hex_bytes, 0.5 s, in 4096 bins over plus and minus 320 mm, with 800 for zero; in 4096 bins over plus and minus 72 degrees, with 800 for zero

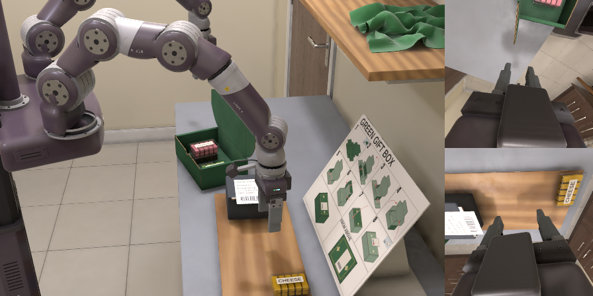R 98 787 1077, 0 100 1, 22 1 -98, 73. L -81 677 1726, 0 100 -1, -92 -1 -39, 34. Base. Camera 1768, -1 49 87, 100 2 0

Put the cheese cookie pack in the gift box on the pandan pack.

84EB198107FE8038983938038017FF800800800A3F800800800
